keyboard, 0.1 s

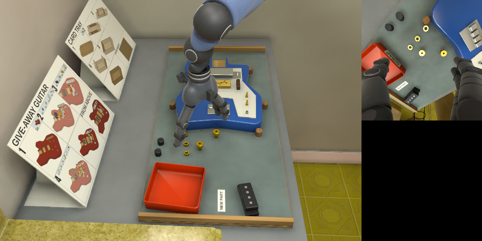R 25 792 852, 1 100 -1, 76 0 65, 152, tips 0 -91 177, 15 88 179, -15 88 179. Base. Camera 911, -3 67 74, 100 5 0

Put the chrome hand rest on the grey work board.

> d1 w2 thumb 0 4 0 index 0 -4 0 middle 0 -5 0
